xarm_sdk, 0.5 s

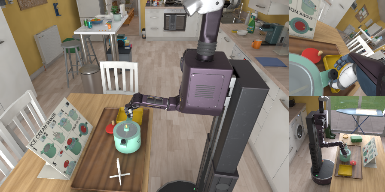R 430 -256 155, 1 1 -100, 68 -74 0, 35, tips 12 16 105, 20 64 105, 5 63 105, -8 34 55, -18 33 50. Base. Camera 164 677 956, 14 -82 -56, -99 -16 -2
arm.set_servo_cartesian([429.9, -255.7, 155.5, 179.7, -0.9, 42.5])
arm.set_gripper_position(371)
arm.move_thumb(12.4, 15.7, 104.7)
arm.move_index(19.7, 63.5, 105.4)
arm.move_middle(5.3, 63.5, 105.2)
arm.move_ring(-8.1, 33.9, 55.4)
arm.move_little(-17.9, 33.0, 49.9)
base.move(0.0, 0.0, 0.0)

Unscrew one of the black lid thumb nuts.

arm.set_servo_cartesian([427.3, -253.0, 153.9, 180.1, 0.3, 28.7])
arm.set_gripper_position(372)
arm.move_thumb(12.5, 15.7, 104.7)
arm.move_index(19.8, 64.1, 105.4)
arm.move_middle(5.3, 63.4, 105.2)
arm.move_ring(-8.2, 33.6, 54.8)
arm.move_little(-17.8, 33.0, 50.1)
